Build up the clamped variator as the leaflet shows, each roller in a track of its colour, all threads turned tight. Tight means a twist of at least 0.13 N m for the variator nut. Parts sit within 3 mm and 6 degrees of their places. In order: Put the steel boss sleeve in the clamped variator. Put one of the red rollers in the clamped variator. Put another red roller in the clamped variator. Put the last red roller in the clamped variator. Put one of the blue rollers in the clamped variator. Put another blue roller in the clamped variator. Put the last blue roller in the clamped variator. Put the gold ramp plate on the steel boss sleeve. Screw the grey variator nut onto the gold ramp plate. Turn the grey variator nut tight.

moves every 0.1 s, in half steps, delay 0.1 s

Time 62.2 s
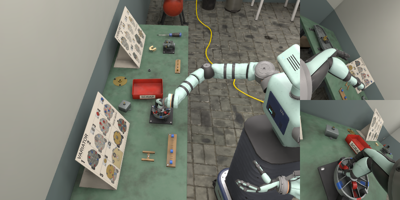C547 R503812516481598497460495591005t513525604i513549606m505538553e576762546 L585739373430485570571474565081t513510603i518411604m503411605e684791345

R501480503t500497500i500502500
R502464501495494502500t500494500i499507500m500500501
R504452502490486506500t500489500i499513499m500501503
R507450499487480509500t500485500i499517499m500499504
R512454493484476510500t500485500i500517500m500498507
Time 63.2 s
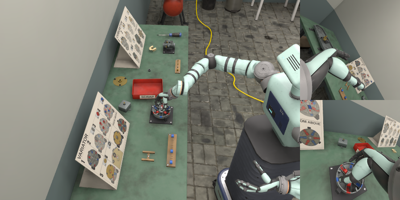C547 R507797511473591470434505575035t512506605i512572605m505537561e583757563 L585739373430485570571474565081t513510603i518411604m503411605e684791345

R522496473481472511500
R523498471481472511500
R522500468479472512500
R521500470479472512500
R523504471480472513500
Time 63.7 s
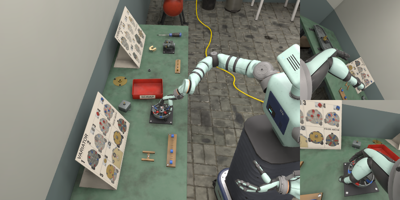C547 R513797501474580446416509553035t512507605i512572605m505537562e590761571 L585739373430485570571474565081t513510603i518411604m503411605e684791345

R524508469480472513500
R524512469479472512500
R523518467479472512500
R523528467480474513500e513528502
R524542469484478510500e512536497
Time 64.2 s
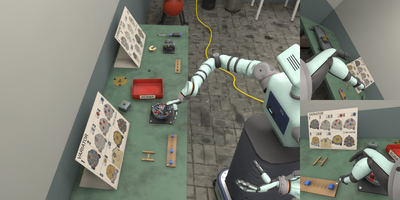C547 R519800491483566427404506527035t512507605i512572605m505537562e595767575 L585739373430485570571474565081t513510603i518411604m503411605e684791345

R522554473485480508500e512546490
R518554477488486505500
R512544484493490505500
R509524491
hold
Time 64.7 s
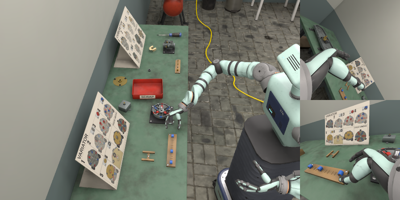C547 R524813484492556417401500510035t512507605i512572605m505537562e598778573 L585739373430485570571474565081t513510603i518411604m503411605e684791345

hold
R502498501
hold
hold
R500506487498498499500t500505500i500494500
R497516474498496499500t500511500i500489500
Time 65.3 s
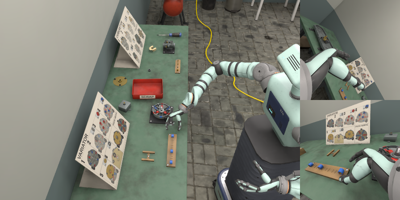C547 R524814483492555417400500510035t512507605i512572605m505537562e599779573 L585739373430485570571474565081t513510603i518411604m503411605e684791345

R496520476t500511500i500488500
R500516482t500511500i500488500
R503508490t500510500i500487500
Rt500510500i501488500
Rt500511500i501494500
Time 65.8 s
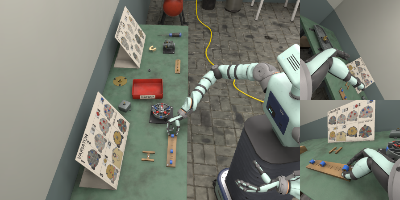C547 R524819478494555417400501508011t512522605i512554606m505537562e597783568 L585739373430485570571474565081t513510603i518411604m503411605e684791345

Rt500504500i500495500
Rt500500499i500498499
Rt500503499i501492498
Rt501508497i502489496m500500497
R501494503t502512496i502489496
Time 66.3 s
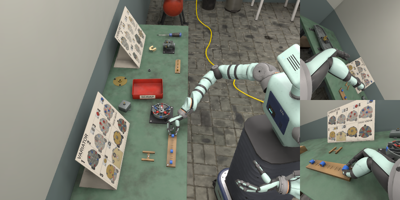C547 R524819478493555417400501508005t512526605i513549605m505537562e597783568 L585739373430485570571474565081t513510603i518411604m503411605e684791345

R502478505503504499500
R500460509505506498500t501512497m500500497
R500438513510510498500
R500424518512516497500i502489496m500500497
R500426527516520494500e486450515
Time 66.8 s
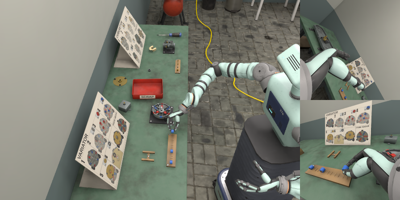C547 R523809481489560421401501515003t512527604i514548605m505537558e596779570 L585739373430485570571474565081t513510603i518411604m503411605e684791345

R497436534520524492500m500500497
R495454538520528490500
R496466540522528491500
R495478542524528492500t502511496m500501498
R495486542522528491500
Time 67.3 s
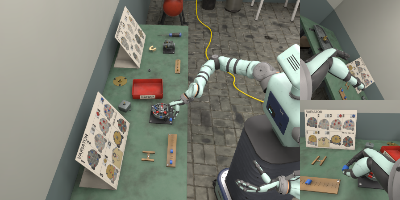C547 R521796491476575438408503539003t512527605i514548605m505537554e593767573 L585739373430485570571474565081t513510603i518411604m503411605e684791345

R495492542522528491500
R493494541524528492500
R493496541524528492500
R495496542522528491500
R495498542522528491500
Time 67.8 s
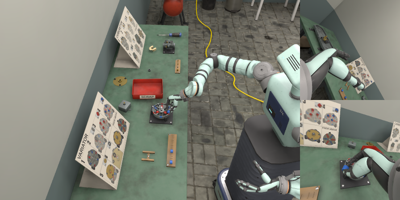C547 R519795503469588463422499563004t512527604i514548605m505538553e589762570 L585739373430485570571474565081t513510603i518411604m503411605e684791345

R494500539522528491500
R492500539522528491500
R494504539524528492500
R493508537523528493500
R494514535521528493500
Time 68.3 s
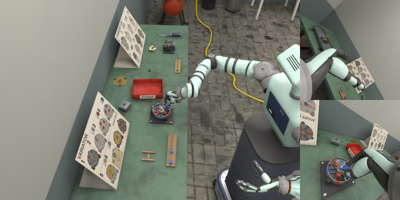C547 R517796515470595490441490580004t512527604i514548605m505538553e585760565 L585739373430485570571474565081t513510603i518411604m503411605e684791345

R496528527522528491500t503511497
R496536518521524493500
R498540508516518494500e499578453
R500538504511514496500e511604454
R504526506505510498500e510562471
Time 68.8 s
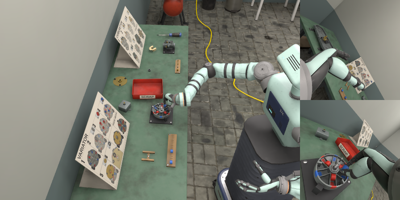C547 R516805521477597513458479588004t514527604i514548605m505538553e581768555 L585739373430485570571474565081t513510603i518411604m503411605e684791345

R505508504
hold
R504498502502500501500
hold
hold
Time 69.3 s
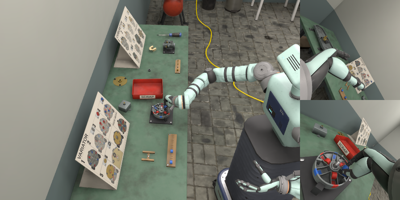C547 R516808522478596515460477589004t514527604i514548605m505538553e583775552 L585739373430485570571474565081t513510603i518411604m503411605e684791345

hold
hold
R503496499
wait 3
R504502502
R504508502
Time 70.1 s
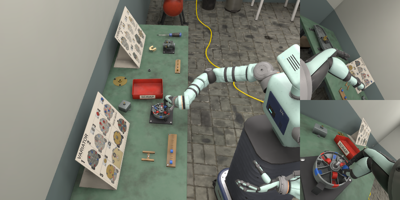C547 R516808521478596515460477589004t514527604i514548605m505538553e582775551 L585739373430485570571474565081t513510603i518411604m503411605e684791345

R505510498
R504510495498500499500
R502508501487500496500
R500506509476500490500
R500506509477500489500
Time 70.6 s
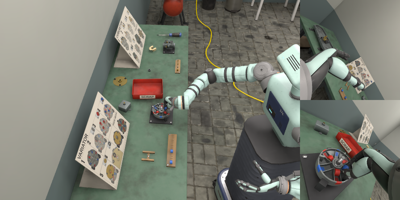C547 R516811521481598509460484590004t514527604i514549605m505538553e583776552 L585739373430485570571474565081t513510603i518411604m503411605e684791345

R499502506482500491500
R500498504490500497500
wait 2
R502498501t501508498i501491497
R502500501t500503499i500497499
Rt500499500i500501500
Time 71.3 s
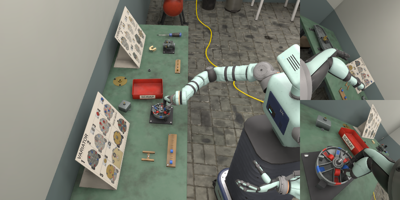C547 R516812522485599498459496591004t514527604i514549605m505538553e584776555 L585739373430485570571474565081t513510603i518411604m503411605e684791345

R504496502t500499500i500502500
R504488502t500498500i500502500
R501480503498498499500t500498500i500502500
R501464503495492502500t500494500i500507500m500500501
R504450500490486506500t499489500i499512500m500501503
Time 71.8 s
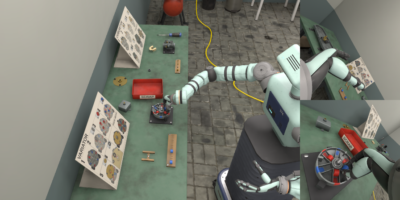C547 R516810522486599497459496591008t514524604i514551605m505538553e584775555 L585739373430485570571474565081t513510603i518411604m503411605e684791345

R504446491486480511500t499485500i499516500m500500505
R505450480480476513500t499486500i499515500m500500505
R508462466478474514500t500491500m500500504
R507476454480472515500m500499504
R507488445480472513500i500502500
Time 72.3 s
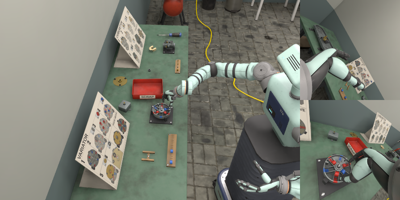C547 R517798517478595479442504581033t513508605i513570606m505538559e587772563 L585739373430485570571474565081t513510603i518411604m503411605e684791345

R508494442479472512500m500499503
R509498440478472514500
R508500437478472514500
R507500439478474514500
R507498439478474514500
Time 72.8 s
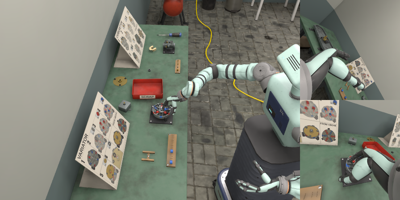C547 R518797499476586455421509561035t513507605i513572606m505537562e590778563 L585739373430485570571474565081t513510603i518411604m503411605e684791345

R508500437478472514500
R508502437478472514500
R508506437478472514500
R506512436478472514500
R506524432478472514500
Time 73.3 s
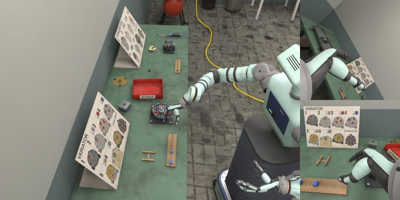C547 R520797480480572433407508536035t513507605i513572606m505537563e592785560 L585739373430485570571474565081t513510603i518411604m503411605e684791345

R507536430480474515500
R507550439483478512500
R507556450487484509500
R506552461488488505500
R505542471492492503500
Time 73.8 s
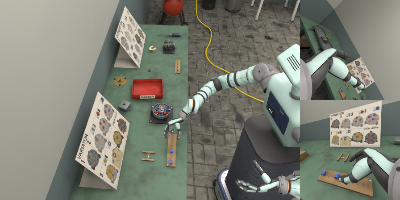C547 R521808462490558419401501514035t513507605i513572606m505537563e595795552 L585739373430485570571474565081t513510603i518411604m503411605e684791345

R503524486496496503500
R502506496
hold
hold
hold
hold
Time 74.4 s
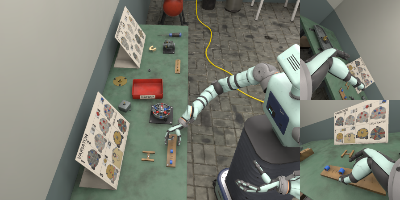C547 R522814458492554417400500510035t513507605i513572606m505537563e596798549 L585739373430485570571474565081t513510603i518411604m503411605e684791345

R501498503
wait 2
R499506488500498500500t500503500i500498500
R496516476t500508500i500493500e488496479
R499518475500498500500t500512500i500489500e491500478
R500516482t500511500i500489500
Rt500510500i500488500
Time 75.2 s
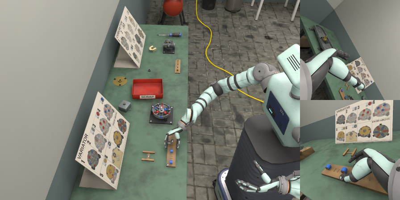C547 R521817454493555416400500508026t513513605i513566606m505537563e595798546 L585739373430485570571474565081t513510603i518411604m503411605e684791345

R503500499t500510500i501487500
Rt499510500i500490500
Rt499509500i500493500
R501496503t500503499i500494498
Rt501505498i502490497m500500498
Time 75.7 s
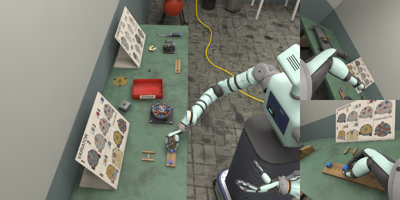C547 R521819453493555416400500508005t512526605i513551606m505537563e595799544 L585739373430485570571474565081t513510603i518411604m503411605e684791345

Rt501509496i502487495m500500497
R501494503i502489496
R500480509502498501500t501512497m500500497
R497460514503494504500m500500497
R497440521506490505500
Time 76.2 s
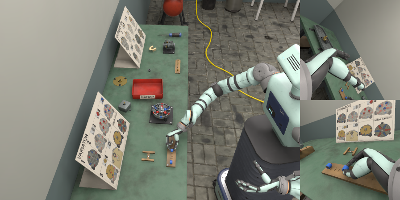C547 R521817453494555417400500507004t512526604i514548605m505537560e594797545 L585739373430485570571474565081t513510603i518411604m503411605e684791345

R494426530510488507500
R490420544513484511500m500500497
R486426560515480514500
R483446572519476516500
R479466579521474517500t502511497m500500498
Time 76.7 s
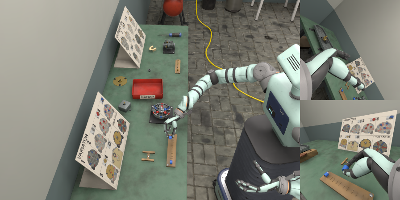C547 R518799464499563423401490494004t512527605i514548605m506537556e588780558 L585739373430485570571474565081t513510603i518411604m503411605e684791345

R479482583519474516500
R479490583519474516500
R479494583521476517500
R480494582521476517500
R480494582521474517500
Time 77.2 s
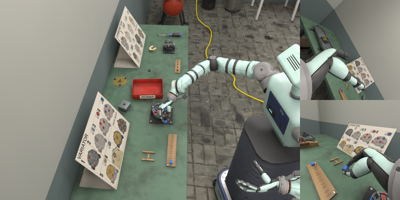C547 R512795487504577437408479468004t513527605i514548605m506537554e589766568 L585739373430485570571474565081t513510603i518411604m503411605e684791345

R481498580521474517500
R481498580521474517500
R481498580521474517500
R483502576521476517500
R486512569521476517500
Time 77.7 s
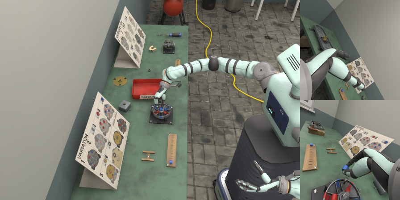C547 R506795510504589454423473442004t513527605i514548605m506537554e590766569 L585739374430485570571474565081t513510603i518411604m503411605e684791345

R490528553522478515500
R492540534520480514500
R498542519514484511500
R501538507510490507500
R502520501
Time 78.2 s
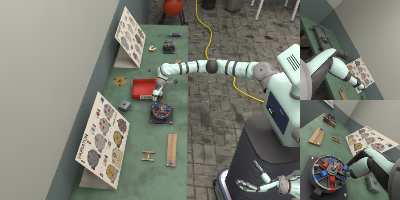C547 R503805523499595470441475423004t513527605i514548605m506537554e587769565 L585739374430485570571474565081t513510603i518411604m503411605e684791345

R502504501502498501500
R502498501502500501500
hold
hold
hold
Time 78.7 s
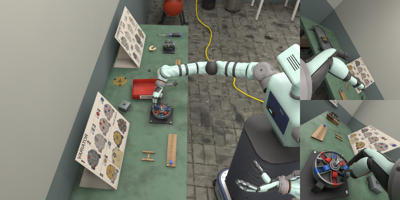C547 R503808523498596473443477421004t513527605i514548605m506537554e587770564 L585739374430485570571474565081t513510603i518411604m503411605e684791345

hold
R503494499
hold
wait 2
R504502500
R505508498
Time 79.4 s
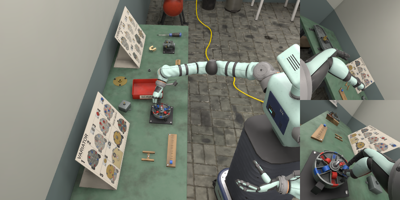C547 R503808523498596473443477422004t513527605i514548605m506537554e587770564 L585739373430485570571474565081t513510603i518411604m503411605e684791345

R506508501
R507508503t502511496i501490497m500501499
R503508499511498492500
R498508495520498485500
R497506492520500485500
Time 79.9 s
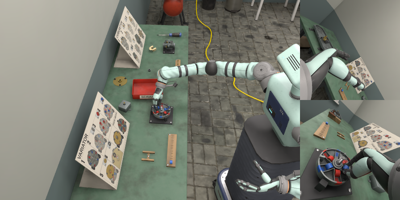C547 R503811523502598478442483420003t513528604i513549606m506538553e586770563 L585738374430485570571474565081t513510603i518411604m503411605e684791345

R498502495516500490500
R501498498509500495500
hold
hold
hold
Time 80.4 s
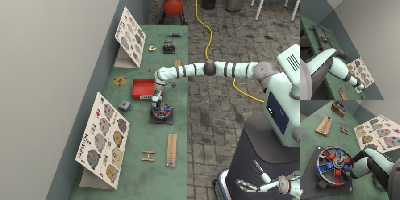C547 R503812523509599488442495419004t513528604i513549606m506538553e583767559 L585739373430485570571474565081t513510603i518411604m503411605e684791345

R502498501t501507498i502491497
Rt500502499i500497499
Rt500499500i500501500
R502494501t500499500
R502488501t500499500i500502500
R503480499500502500500t500498500i499502500
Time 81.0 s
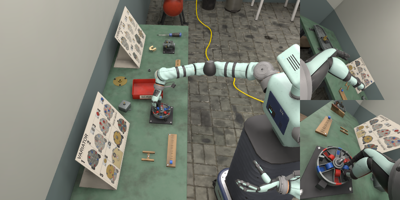C547 R503812523508599488442495419006t513526604i513551606m506538553e583767558 L585739373430485570571474565081t513510603i518411604m503411605e684791345

R504464502495508496500t500494500i499507499m500500501
R504450500489514495500t500488500i500513499m500501503
R506444487484518492500t500484500i500516499m500499504
R507448472478524490500t500484500i500516500m500498507
R510462452477528489500t500490500i500510500e509494518
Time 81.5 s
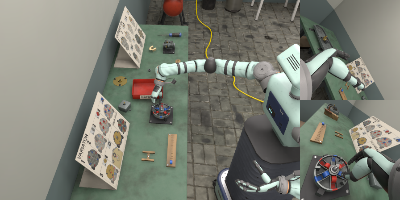C547 R503802521511597480434492425022t513516604i513562605m506538555e584763562 L585739374430485570571474565081t513510603i518411604m503411605e684791345

R516478435477528489500t500496500m500500505
R519490425477526489500m500500503
R520496418477526489500
R521498417477528489500
R521500417476528490500
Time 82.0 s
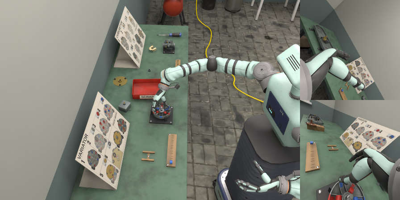C547 R507797502513589456416487448035t513506604i513572605m506537562e586764566 L585739373430485570571474565081t513510603i518411604m503411605e684791345

R521498417476526490500
R521498415477526489500
R521498415477528489500
R523500416477528489500
R523506416477528489500
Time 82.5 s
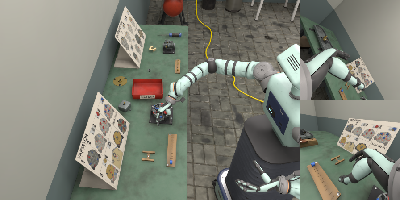C547 R512797477508576435404489475035t513506604i513572605m506536562e585766563 L585739373430485570571474565081t513510603i518411604m503411605e684791345

R522512413477528489500
R520526414478526491500
R521540417481524493500
R518548431486520493500
R514552444489514495500
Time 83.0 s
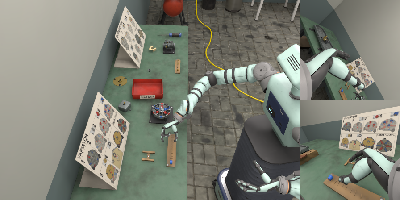C547 R518803452497561421400496501035t513506604i513572605m506536562e585782548 L585739373430485570571474565081t513510603i518411604m503411605e684791345

R512548457491510496500
R509536467493508497500
R506520483496506498500
R504506497
hold
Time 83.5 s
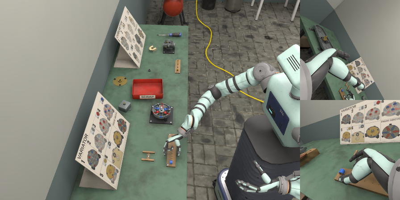C547 R520814441492555417401501510035t513506604i513572605m506536562e590795536 L585739373430485570571474565081t513510603i518411604m503411605e684791345

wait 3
R501496503
hold
hold
R498508490499498502500t500504500i500497500
R497518479499496502500t500509500i500491500
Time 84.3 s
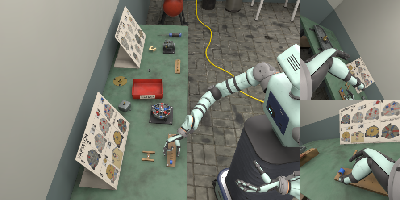C547 R520814441492555417401500510035t513506604i513572605m506536562e590796536 L585739373430485570571474565081t513510603i518411604m503411605e684791345

R499518479t500513500i500487500
R501516485t500512500i500488500
Rt499510500i500488500
R502500501t500509500i501488500
Rt500509500i501490500
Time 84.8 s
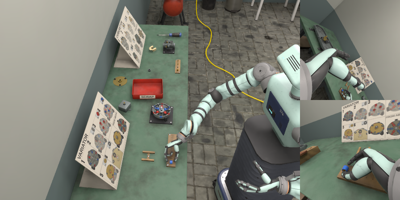C547 R519819436493554416400500509013t513521604i513556605m506536562e590796531 L585739373430485570571474565081t513510603i518411604m503411605e684791345

Rt500508500i500495500
Rt500501499i500497499
R502496501t500503498i501493497m500500498
Rt501507497i502489496m500500497
R503494504t501509498
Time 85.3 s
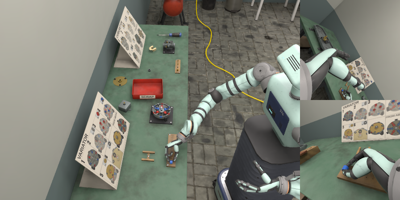C547 R519819436493554416400500509005t513525604i513549605m506536562e590797530 L585739373430485570571474565081t513510603i518411604m503411605e684791345

R500480509502500501500t501510497m500500497
R499464515505500503500m500500497
R500444522508500502500e480470523
R499430529508502502500m500500497e476460531
R495424542513502502500e476456535
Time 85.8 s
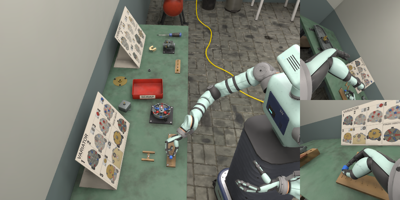C547 R519810440492558419400498509003t513526604i514548605m506537557e588793534 L585739373430485570571474565081t513510603i518411604m503411605e684791345

R493426556517502502500e478450540
R492442572521502503500t501509498m500500498e484450550
R490460584524502505500
R491478591525502503500
R489488595525504503500m500501498
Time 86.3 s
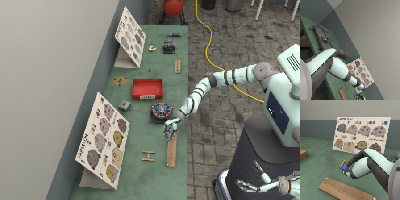C547 R516795458487572432401493511004t513526604i514548605m506537554e583781547 L585739373430485570571474565081t513510603i518411604m503411605e684791345

R488494594527504504500
R489496592525502503500
R489496595524504505500
R489496595526504506500e517464548
R489496592525504503500
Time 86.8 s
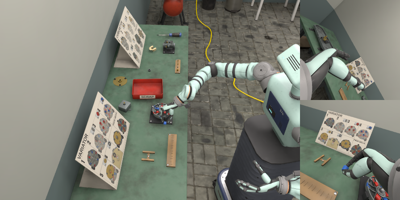C547 R512795485481585451402486512004t513526604i514548605m506538553e587772562 L585739373430485570571474565081t513510603i518411604m503411605e684791345

R489498590525504503500
R489504586525504503500
R491514578525504503500
R495528556522504504500
R497540534518502504500
